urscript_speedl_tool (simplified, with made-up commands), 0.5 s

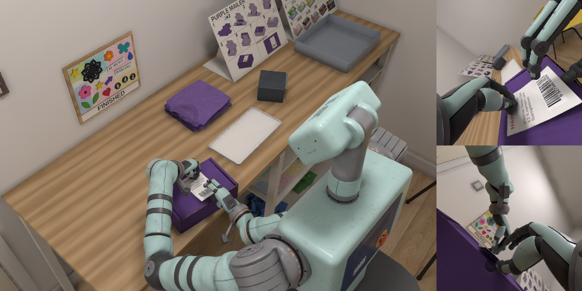R -26 1068 803, -53 50 68, -31 -86 39, 33, tips 11 15 104, 18 60 105, 3 60 105. L -79 1089 874, 11 98 18, -52 21 -83, 0, tips 11 -50 101, 19 -40 101, 4 -35 100. Base. Camera 1974, 0 73 68, 100 0 0

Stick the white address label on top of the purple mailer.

right: speedl(in_tool([-0.083, 0.005, -0.030, 0.11, 0.16, -0.09]), a=5)
right: rq_move(152)
right: set_thumb([0.003, 0.014, 0.001])
right: set_index([0.000, 0.000, 0.000])
right: set_middle([0.000, 0.000, 0.000])
left: speedl(in_tool([0.037, 0.007, -0.030, 0.00, 0.00, 0.00]), a=5)
left: rq_move(255)
left: set_thumb([0.006, -0.052, -0.027])
left: set_index([-0.003, 0.031, -0.013])
left: set_middle([0.002, 0.017, -0.008])
set_base([0.000, 0.000, 0.000])
